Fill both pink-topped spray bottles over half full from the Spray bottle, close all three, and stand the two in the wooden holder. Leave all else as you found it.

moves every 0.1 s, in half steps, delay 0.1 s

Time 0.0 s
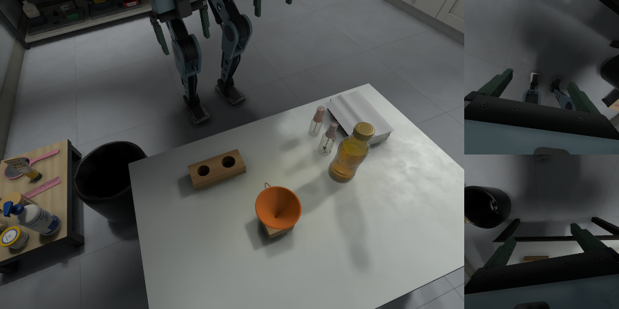C554 R463590406501600500585499552110e385541410 L525596454501600499415500448110e514567526

hold
B503498498
B511492492
B522485485
B531478478
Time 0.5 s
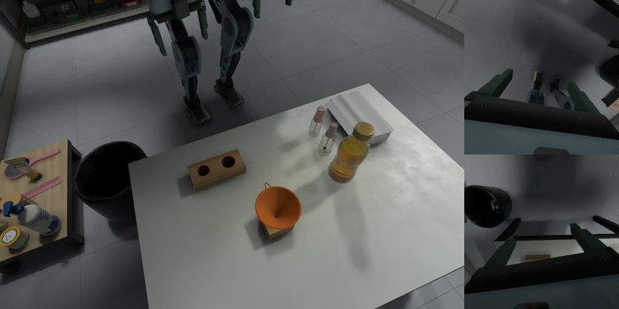C554 R460590401501600499586500550110e382541406 L523596447501600499413500450110e514567519

B539472473
B544468470
B546466468
B546466468
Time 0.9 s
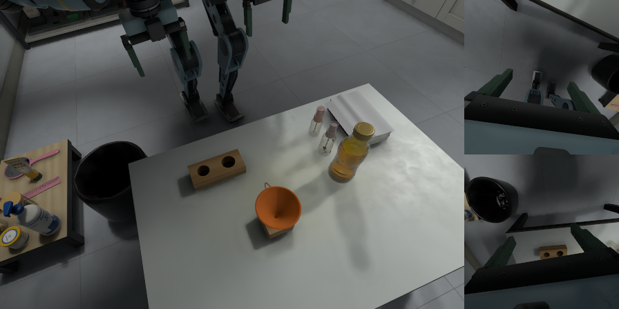C554 R447590377501600500591499542110e371541390 L515596418500600499409500458110e512567491

B543469470
B537473473
B530479479
B520486486
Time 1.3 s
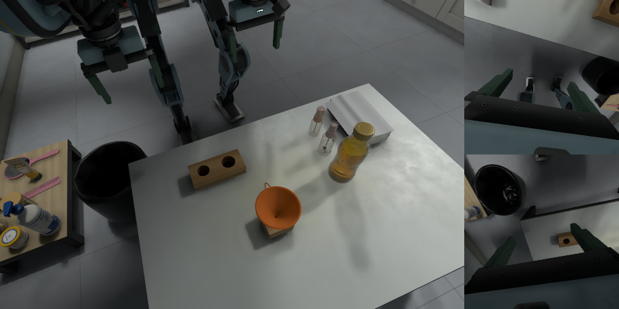C554 R434591358501600500594499535110e359541377 L505596393501600500406500465110e508567466

B509493493
hold
hold
hold
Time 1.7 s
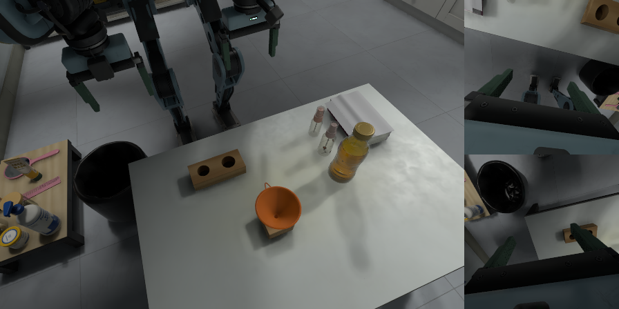C554 R432590356501600500594499534110e357541375 L503596390500600499406500467110e507567463

hold
hold
hold
R500502500 L500502500
R500510500e502516507 L500510500e496508502
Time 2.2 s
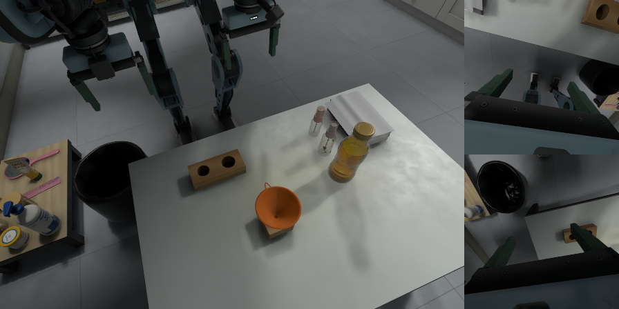C554 R432590355501600500594499534110e357541375 L503596390500600499406500467110e507567463

R499524502e505536514 L499522502e492520501
R500536503e506550515 L499536502e490532503
R500546503e506556515 L499546502e492538504
R500554500502500501500e506558515 L499554502502500501500e492540504
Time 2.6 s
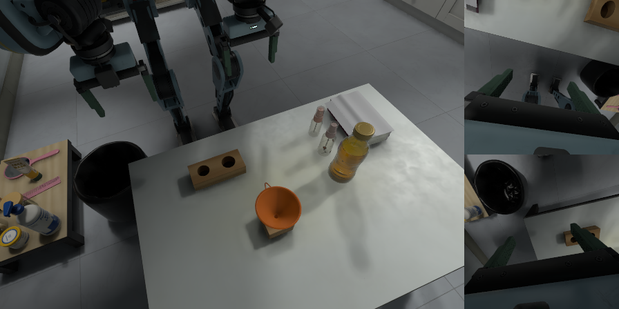C554 R432597356501600500594499534110e358548377 L503602390500600499406500467110e505571463

R498550499e506554512 L500550500e493538502
R500542500e504548508 L501542498e494538501
R500536500e501546506 L500536500e496538499
R500538500e502548504 L500536500e496540499
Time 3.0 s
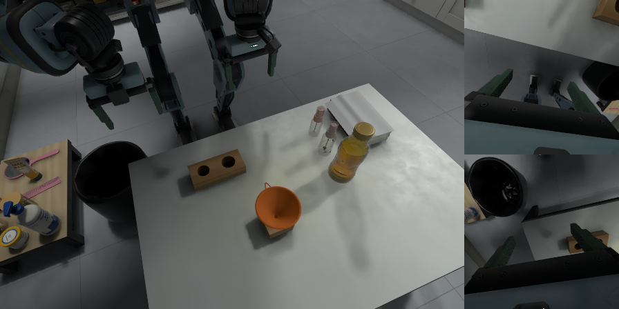C554 R432608356500600501594500534110e359562380 L503614390500600500406500467110e504581464

R500542500e502550507 L500542500e494540501
R500542500e502550507 L501542498e494540501
R500540500e502548504 L500538500e496540499
R501538498e502550504 L500538500e496540499
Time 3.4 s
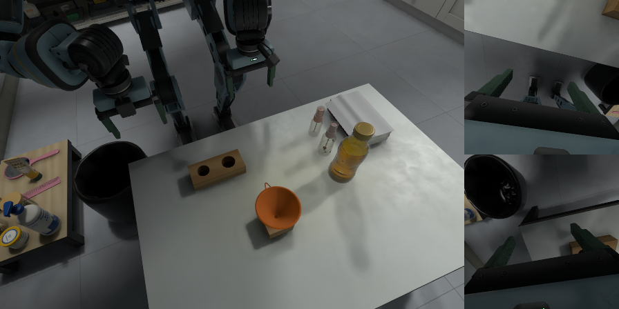C554 R432616356500600501594500534110e359570381 L503622390500600500406500467110e503588464

R501538498e504552505 L500540500e496540499
R500538500e504552505 L501538498e494542498
R500534500e504554505 L500532497498500499500e492542497
R501522498498500499500e506552505 L500522497e491540496
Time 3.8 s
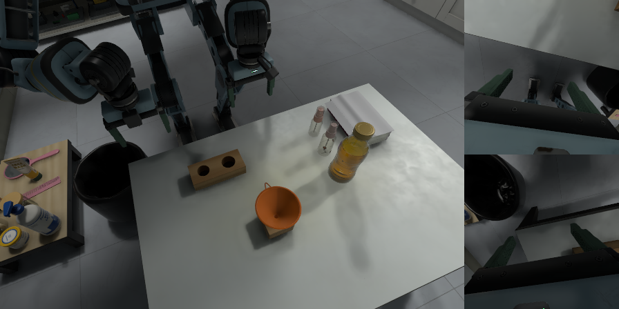C554 R432625356500600500594500534110e360585382 L503631390500600500406500467110e501599464

R501508498e505532506 Le491522496
Re504510505
hold
hold
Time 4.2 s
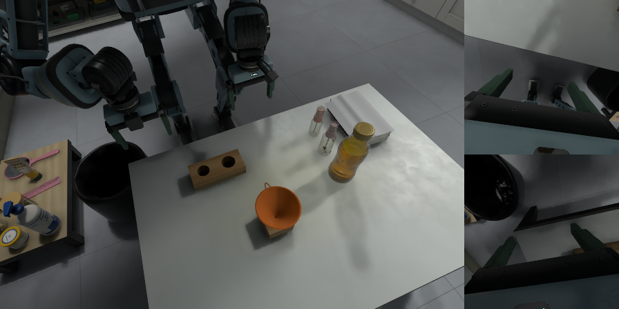C554 R432626355501600500594499534110e361589383 L503632389500600499406500467110e500602463

hold
R512496494494484501475 L510492490500518500460e498502486
R527490488487466500500 L516486482500528500460e480498477
R543484480480446500500 L511490486500520500460e475496483
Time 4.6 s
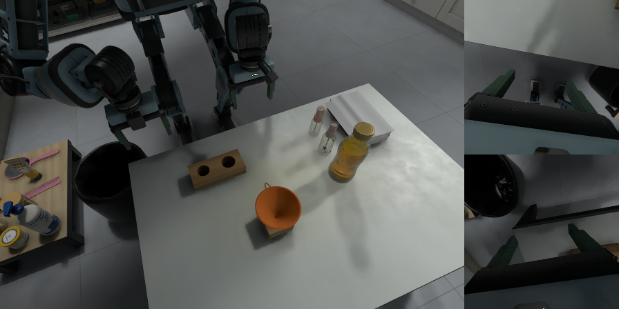C554 R435625354501600495589501545087e363588381 L505630388500600499403500477087e499602460

R550484478477434500500 L502498497500506500471
R535490484486454499500
R512496494 L500502500500500500500
hold
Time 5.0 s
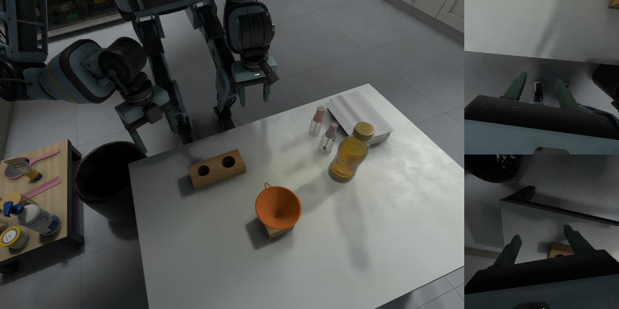C554 R442623351505599485571507570085e366586375 L505630387500600500402500480058e497601460

hold
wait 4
R500502503
hold
hold
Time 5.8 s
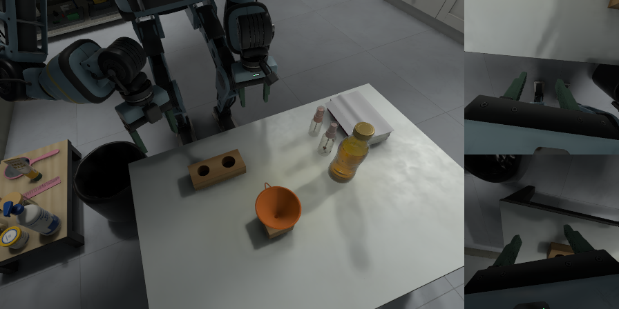C554 R442623351505599485571507570085e366586375 L505630387500600499402500480058e497601460

hold
R512494494494486501500 L508490489490514497500
R527486488486468502500 L519478475478532496500
R543478483478448503500 L533464457467554490500
R556474480472434507500 L544452443458572483500
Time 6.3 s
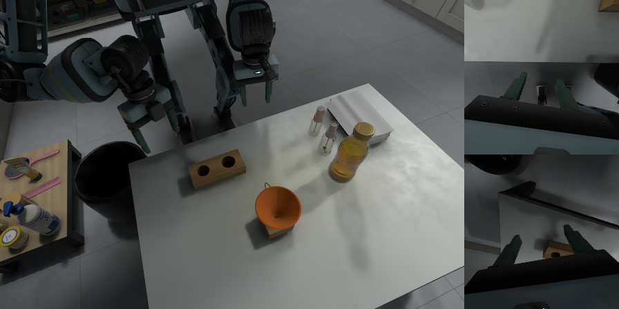C554 R446621350507598479558513580085e368585371 L508627383502599488400502496058e505603461

R564476478469426511500 L548444436461582475500
R565478481466424515500 L551442433469588469500
R564482486462424517500 L554442433481590465500
R564486488461426518500 L556442437497592465500
